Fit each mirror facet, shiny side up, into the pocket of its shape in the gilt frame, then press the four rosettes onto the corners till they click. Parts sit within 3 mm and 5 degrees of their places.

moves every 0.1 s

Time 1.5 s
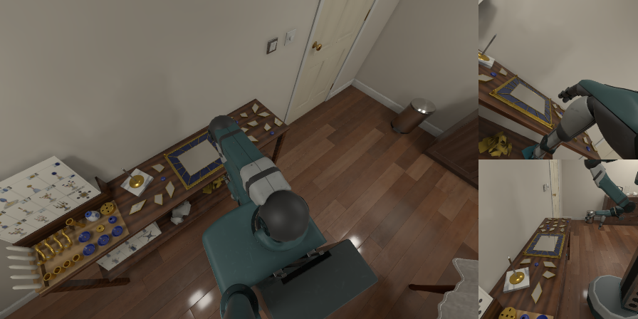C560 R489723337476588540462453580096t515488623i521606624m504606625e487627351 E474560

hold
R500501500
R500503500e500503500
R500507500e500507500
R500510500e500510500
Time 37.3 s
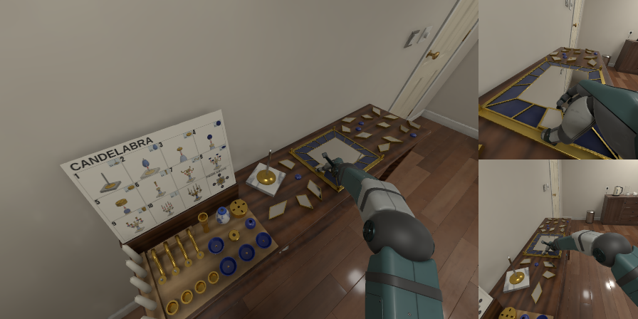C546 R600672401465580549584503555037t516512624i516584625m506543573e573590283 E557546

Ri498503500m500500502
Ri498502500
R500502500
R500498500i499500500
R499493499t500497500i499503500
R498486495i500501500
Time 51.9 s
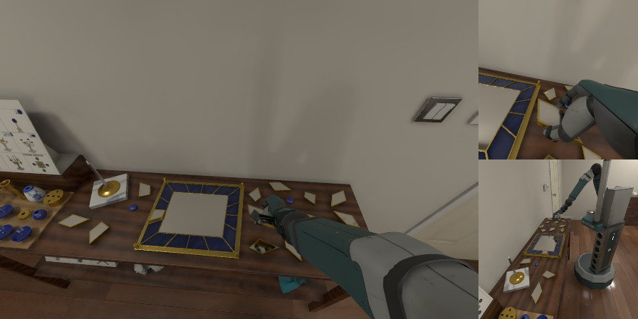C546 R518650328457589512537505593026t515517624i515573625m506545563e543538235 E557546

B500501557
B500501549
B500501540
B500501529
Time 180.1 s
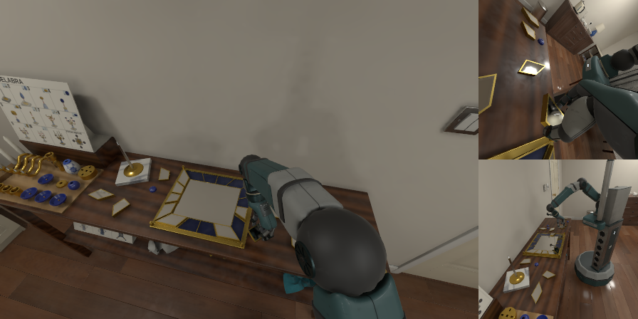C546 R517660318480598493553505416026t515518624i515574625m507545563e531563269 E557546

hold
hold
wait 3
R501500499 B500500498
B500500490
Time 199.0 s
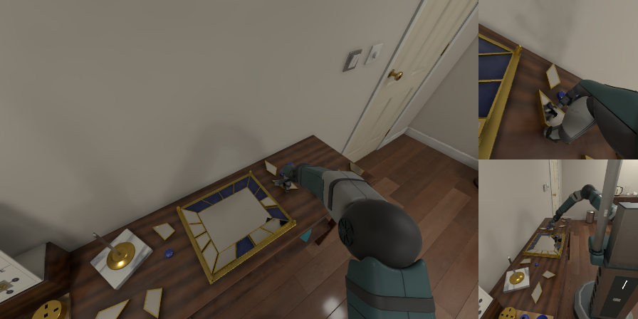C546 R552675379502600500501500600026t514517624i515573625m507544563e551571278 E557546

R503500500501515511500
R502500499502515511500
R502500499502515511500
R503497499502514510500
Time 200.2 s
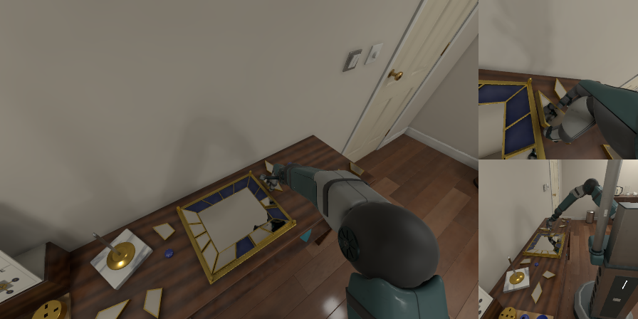C546 R535665373481598504521500598026t514517624i515573625m507544563e545562271 E557546

R446497485498485496500t502511498m500501500
R446498485499485496500
R446497485499485496500
R446497485499485496500
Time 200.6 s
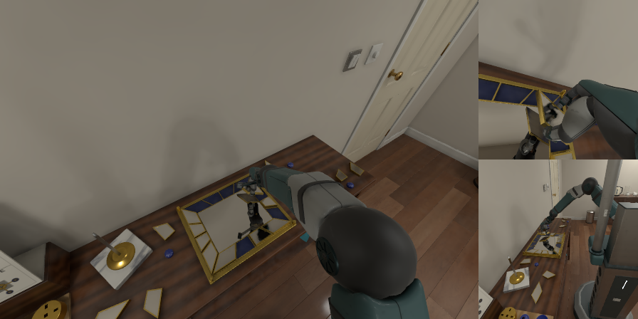C546 R510664366488599498496501600027t515517624i515573625m507545563e537560268 E557546

R445497485500485496500
R445497485500485496500
R445497484500485496500
R446497483500485496500
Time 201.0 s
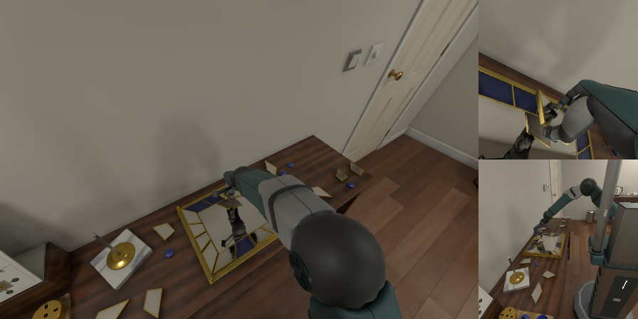C546 R487663359495600496473502596027t515517624i515573625m507545563e528561266 E557546

R446497484500485496500
R446498483500485496500
R447498484500486496500
R455500486500488497500
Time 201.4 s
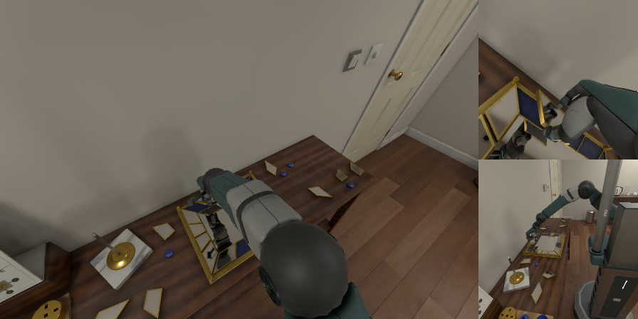C546 R466662353502600496453505588027t515517624i515573625m507545563e518563264 E557546

R464503489500491498500
R478505493501494499500
R490504496
R496502497
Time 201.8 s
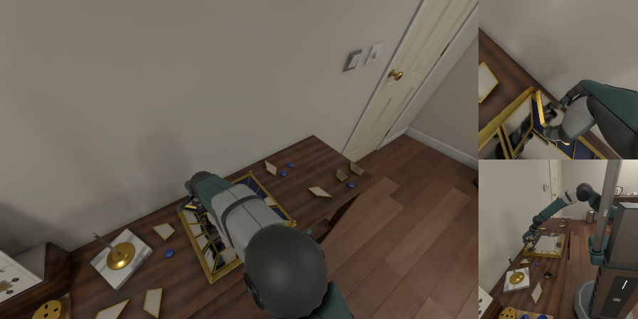C546 R458664351504600497447505584027t515517624i515573625m507545563e514566264 E557546

hold
R500500500500500500500
hold
hold
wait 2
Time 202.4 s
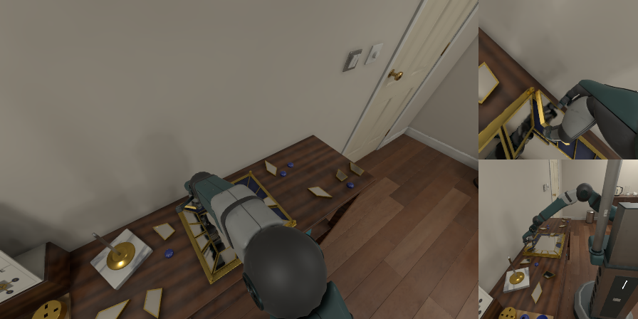C546 R458665350504600497447505584027t515517624i515573625m507545563e513566264 E557546

R500504500
R501509500500501500500t499511499i502488498
R501511500
R501510500
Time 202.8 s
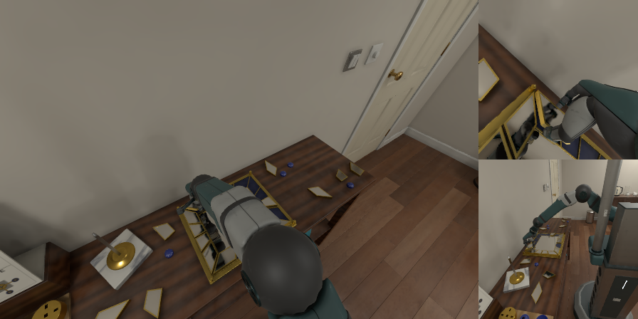C546 R458668351504600496447505585027t514517624i515573625m507545563e513568265 E557546

R502508499
R503506500500501500500
R503504500
R502503500t502512498i501489498
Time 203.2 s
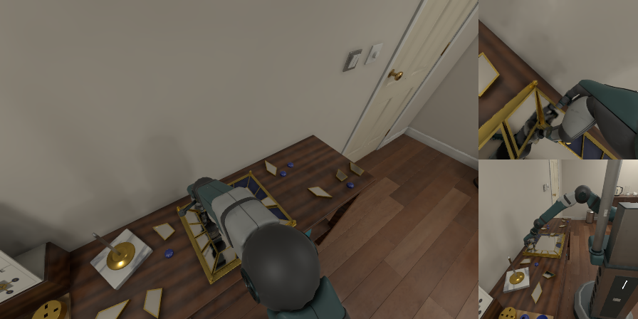C546 R459671351504600496448505585027t514517625i515573625m507545563e513569266 E557546

R499501500
R497501499
R496501499500499500500
R496500499
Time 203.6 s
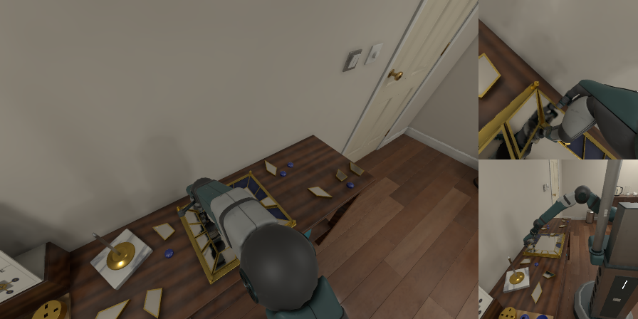C546 R458671350504600496447505585027t515517624i515573625m507545563e512569266 E557546

R497500500
R498499500
R499499500
R500500500t500509499i501492499
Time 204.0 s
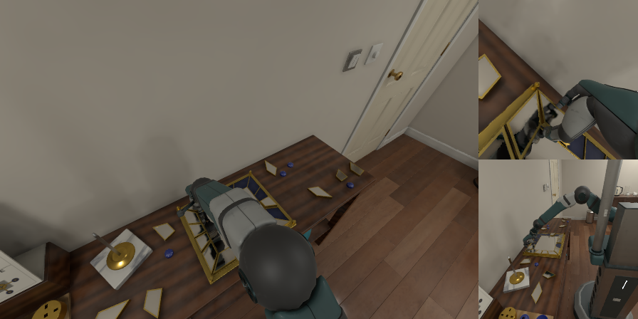C546 R457671350504600496447505585027t515517624i515573625m507545563e512569266 E557546

R501500500t500503500i500497500
Rt500499500i500501500
Rt500497500i500503500
Rt500495500i500505500
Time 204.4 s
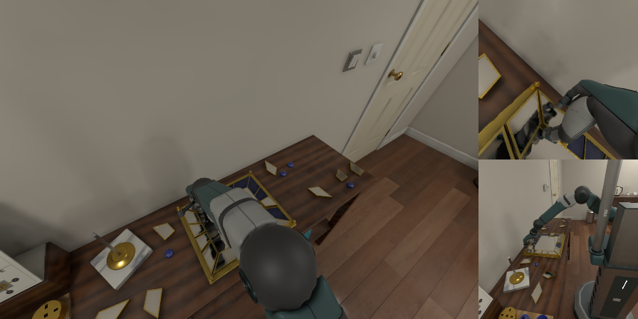C546 R458671350504600496447505585030t515514625i515575626m507545563e512569266 E557546

Rt500494500i500509500m500499505
Rt500497500i500506500m500498507
Rt500499500m500498508
Rt500501500m500500506
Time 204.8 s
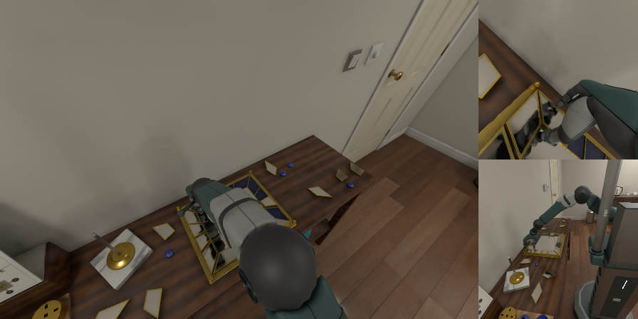C546 R457671350504600496447505585037t515511625i515582626m507543570e512569266 E557546

Rm500501504
Rt500501500
Rm500500502
hold
R500499500
R500495500
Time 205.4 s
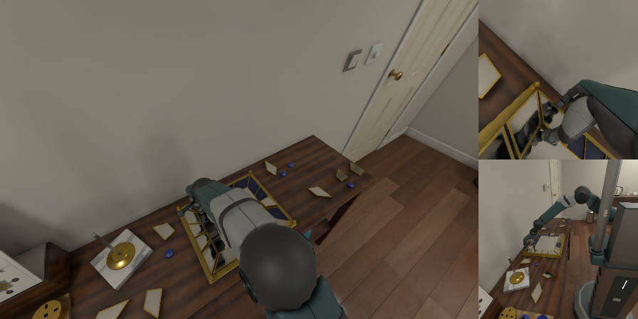C546 R457671350504600496447505585036t515511625i515582626m507543574e512569266 E557546

R501490500t500498500i500502500
R504484502500502501500
R509481505500504502500
R518486509500508503500
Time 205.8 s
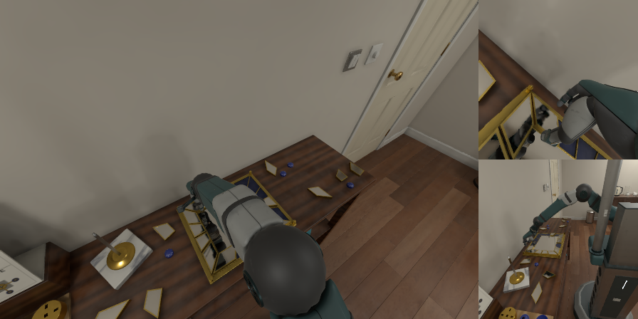C546 R459665352502600496450504586038t515510625i515583626m507543574e514566265 E557546

R526492514500512505500
R533497518500515507500
R535499520500516507500
R537501520500516508500
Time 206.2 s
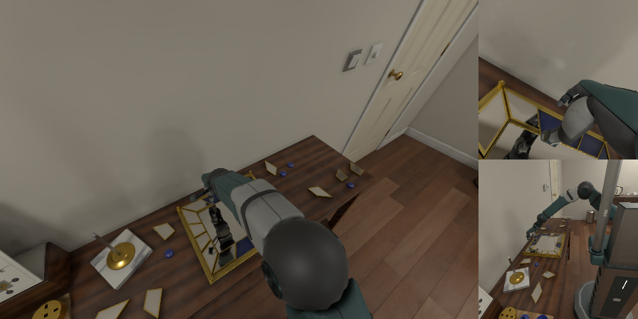C546 R472663359492600497468501595038t515510625i515584626m507543574e520564266 E557546

R538502520501516508500
R539502520501516508500
R538502520501516508500
R538501520501516508500
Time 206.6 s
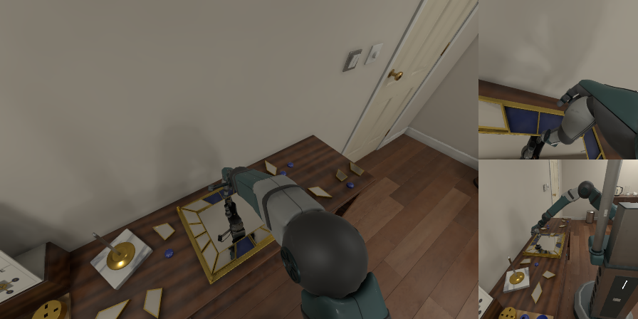C546 R487664367480598501492497600038t515510625i515584626m507543574e527565269 E557546

R539501520502516508500
R540501520502516509500
R540502520502516509500
R539502520502515509500
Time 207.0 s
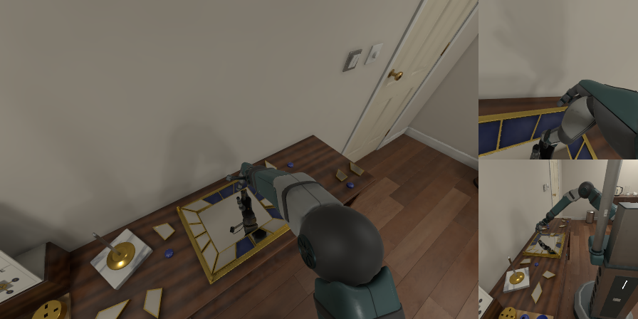C546 R503664376468594510517495598038t515510625i515584626m507543574e533566272 E557546

R540502520503515509500
R541502521503515509500
R541502521503515509500
R540503520503515509500
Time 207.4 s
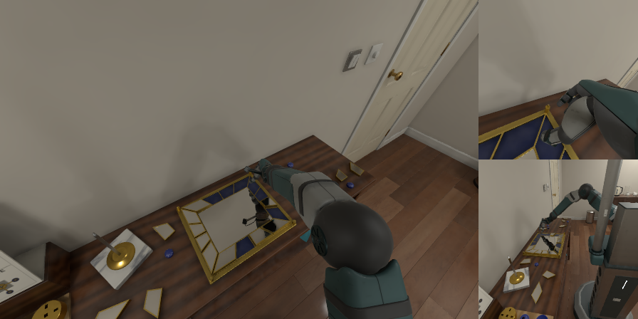C546 R519665386459589522540496592039t515510625i515584626m507543574e540569276 E557546

R540502520504515510500
R542503520504515510500
R541502520504514509500
R534505516503512508500
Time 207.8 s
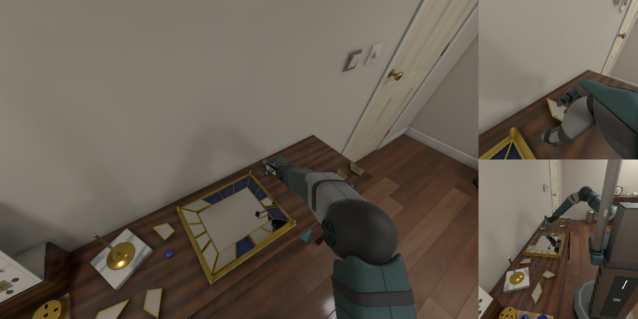C546 R535666395453581536559498581039t515510625i515584626m507543574e547574280 E557546

R527506513503509506500
R517506508502505503500
R508506503501502502500
hold
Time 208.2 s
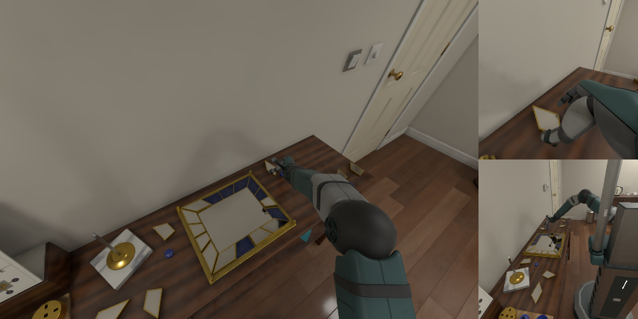C546 R543669399452577542566500575039t515510625i515584626m507543574e550579282 E557546

R502501500
R501500500500500500500
hold
hold
R497502502
